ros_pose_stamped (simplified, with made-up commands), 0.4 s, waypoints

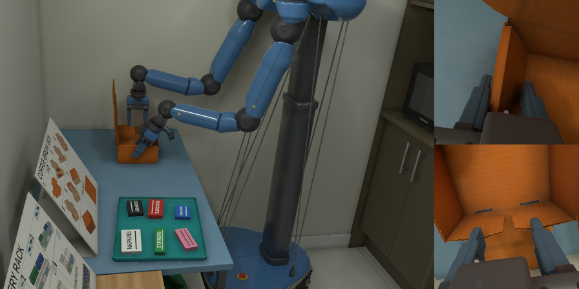R 545 -198 886, 1 -1 -100, 100 -4 1, 59. L 567 20 845, 53 -6 -84, -5 -100 4, 39. Base. Camera 703 1742 1648, -24 -88 -40, -97 23 9
right_pose: {position: {x: 0.5449, y: -0.1976, z: 0.8861}, orientation: {x: 0.722, y: 0.692, z: 0.002, w: 0.006}}
right_gripper: {position: 0.0589}
left_pose: {position: {x: 0.5667, y: 0.0202, z: 0.8452}, orientation: {x: 0.960, y: -0.019, z: 0.278, w: 0.025}}
left_gripper: {position: 0.0389}
base: {forward: 0.0000, left: 0.0000, turn_left: 0.000}

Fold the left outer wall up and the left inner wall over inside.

right_pose: {position: {x: 0.5405, y: -0.1975, z: 0.8750}, orientation: {x: 0.723, y: 0.690, z: 0.004, w: 0.004}}
right_gripper: {position: 0.0604}
left_pose: {position: {x: 0.5675, y: 0.0310, z: 0.8322}, orientation: {x: 0.958, y: -0.042, z: 0.279, w: -0.047}}
left_gripper: {position: 0.0208}
base: {forward: 0.0004, left: -0.0002, turn_left: 0.000}
